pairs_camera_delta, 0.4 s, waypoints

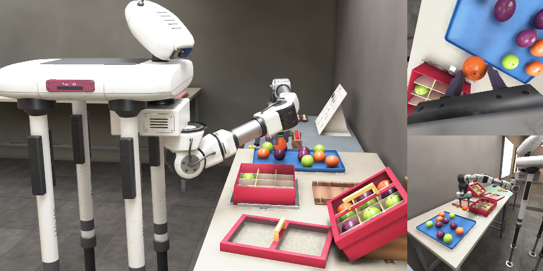R 314 21 2005, 3 97 24, 81 -16 56, 52. Base. Camera 1481, -1 -97 -24

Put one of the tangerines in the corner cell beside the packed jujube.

position x=-116 y=+33 z=-117 rotation rx=-0.1 ry=-0.1 rz=+0.6 grip=-2 | base forward=+0 left=+0 turn_left=+0.0
